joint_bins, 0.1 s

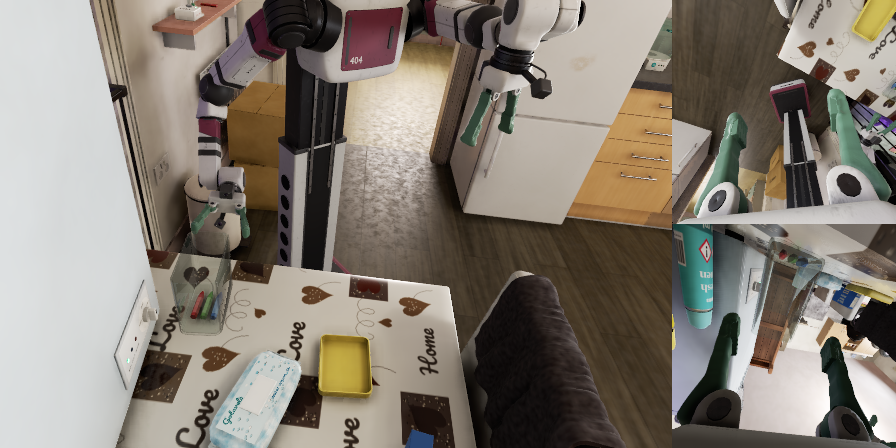R joints -44 24 74 -134 -54 -6, 176 -455 96, 83 -56 -2, 56 83 -5, 100. L joints 95 -3 27 -160 115 -150, 526 -57 407, 0 0 -100, 0 -100 0, 100. Torso joints 837. Camera 942 -767 739, -60 52 -60, 60 80 9

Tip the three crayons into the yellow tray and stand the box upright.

129 128 127 130 127 129 255 128 128 127 128 127 128 255 128
